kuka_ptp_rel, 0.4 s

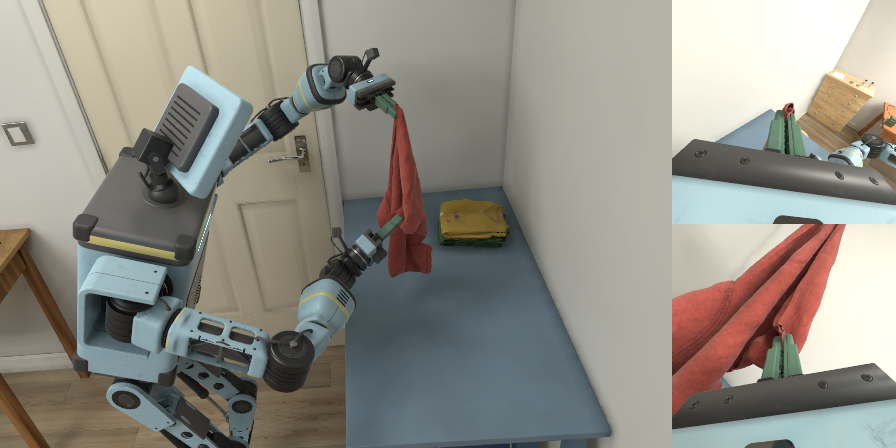R joints 90 14 -89 91 -56 -51 59, 614 86 321, 77 49 41, -1 -63 77, 2. L joints 123 44 -63 78 113 -56 -18, 632 178 575, 55 -78 -29, -82 -58 0, 3. Torso joints 452. Base. Camera 556 -1100 1157, -7 82 -57, 99 0 -11

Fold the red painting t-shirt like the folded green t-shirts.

R: PTP_REL {A1 1.35, A2 3.16, A3 2.62, A4 7.51, A5 16.30, A6 -0.60, A7 -3.42}
R: GRIP(0.0)
L: PTP_REL {A1 -0.34, A2 0.69, A3 -0.24, A4 1.58, A5 -0.53, A6 0.74, A7 1.11}
L: GRIP(0.0)
SET_torso({t1 0.8})
